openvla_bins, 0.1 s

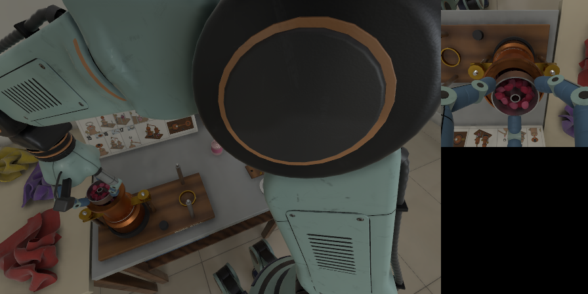R -276 96 446, -1 63 78, -99 -13 9, 52, tips 0 -33 146, 30 18 146, -30 17 147. Base. Camera 627, 0 -63 -78

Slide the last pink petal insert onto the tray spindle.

129 128 128 132 128 128 67 128 128 128 128 128 128 128 128 128 128 128 128
